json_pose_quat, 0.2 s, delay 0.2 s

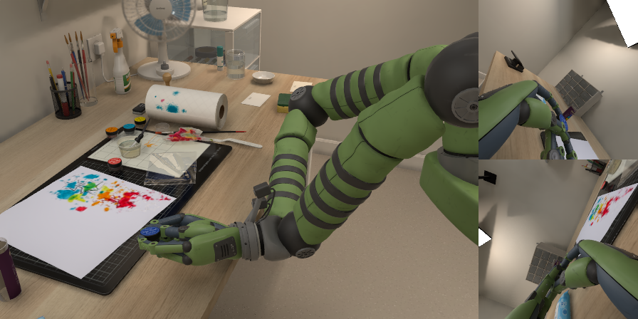R 677 -314 106, 91 36 22, 38 -92 -4, 16, tips 17 20 147, 15 66 145, 7 37 68. L 672 -322 121, 59 -79 -19, -81 -57 -13, 16, tips 16 -22 148, 18 -68 145, 6 -37 67. Camera 821 330 646, -37 -78 -50, -90 43 1
{"right": {"position": [0.677, -0.314, 0.106], "rotation": [0.163, -0.618, -0.105, -0.762], "gripper": 0.016, "thumb": [0.017, 0.020, 0.147], "index": [0.015, 0.066, 0.145], "middle": [0.007, 0.037, 0.068]}, "left": {"position": [0.672, -0.322, 0.121], "rotation": [0.248, 0.664, -0.390, 0.587], "gripper": 0.016, "thumb": [0.016, -0.022, 0.148], "index": [0.018, -0.068, 0.145], "middle": [0.006, -0.037, 0.067]}}

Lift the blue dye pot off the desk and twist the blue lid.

{"right": {"position": [0.677, -0.314, 0.105], "rotation": [0.153, -0.622, -0.092, -0.762], "gripper": 0.001, "thumb": [0.015, 0.031, 0.147], "index": [0.017, 0.047, 0.138], "middle": [0.007, 0.037, 0.067]}, "left": {"position": [0.673, -0.322, 0.122], "rotation": [0.207, 0.677, -0.352, 0.612], "gripper": 0.001, "thumb": [0.021, -0.054, 0.145], "index": [0.019, -0.034, 0.130], "middle": [0.007, -0.036, 0.066]}}
